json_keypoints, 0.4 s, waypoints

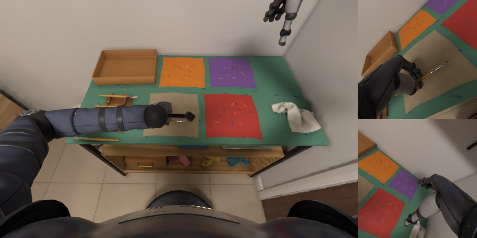R 552 -262 1177, 0 0 -100, 100 0 0, 96, tips 15 -12 123, 21 106 124, 4 106 125, -13 107 122, -28 104 102. L 467 49 832, 0 0 -100, -100 3 0, 6, tips 15 -36 124, 23 -57 125, 6 -57 125, -10 -43 55, -22 -42 51. Base. Head 0 58. Camera 119 -1 1403, 53 0 -85, 0 -100 0
{"right": {"points": [552.1, -261.6, 1296.6, 494.0, -261.5, 1176.7, 610.0, -261.6, 1176.6], "thumb": [14.9, -12.0, 123.1], "index": [21.1, 105.6, 124.2], "middle": [3.9, 106.3, 125.3], "ring": [-12.5, 106.7, 121.6], "little": [-28.2, 104.4, 102.2]}, "left": {"points": [467.5, 48.9, 951.7, 454.4, 49.5, 831.7, 480.1, 48.7, 831.7], "thumb": [15.2, -35.9, 123.9], "index": [23.3, -56.6, 125.0], "middle": [6.2, -56.6, 124.7], "ring": [-10.4, -43.3, 55.5], "little": [-22.0, -42.3, 50.6]}, "base": [0.0, 0.0, 0.000], "head": [0.002, 1.014]}

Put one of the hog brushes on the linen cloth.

{"right": {"points": [552.0, -260.9, 1297.0, 493.9, -260.9, 1177.1, 609.9, -260.9, 1177.0]}, "left": {"points": [466.5, 32.9, 921.0, 456.6, 33.1, 801.0, 476.6, 32.5, 801.1], "thumb": [16.2, -45.8, 120.4], "index": [22.3, -51.9, 123.4], "middle": [5.5, -52.1, 122.2], "ring": [-10.6, -43.6, 55.4], "little": [-21.6, -42.3, 50.5]}, "head": [0.003, 1.013]}
